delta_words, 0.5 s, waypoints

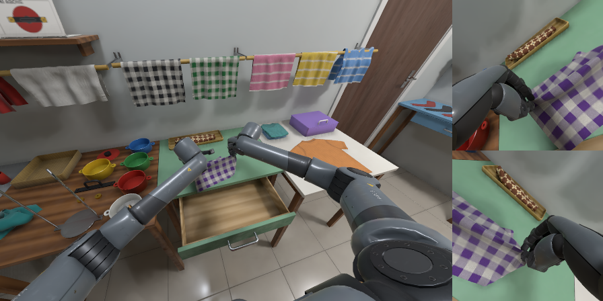R 38 531 602, -2 100 1, -40 -2 92, 0, tips 18 43 121, 24 57 124, 6 54 122, -14 43 57. L -161 531 513, 0 100 1, 38 1 -92, 0, tips 17 -41 122, 24 -56 124, 6 -54 123, -14 -43 57. Base. Head -17 40. Camera 1408, 0 64 77, 100 0 0

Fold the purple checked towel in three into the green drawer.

R right 8 up 70 near 14 tipaway 1 cw 1t502519492i499488496m500492496r500499501 L right 4 up 70 near 11 tipaway 1 cw 1 tipleft 1 open 1t503478490i499511496m500509496r500501501 B500500500
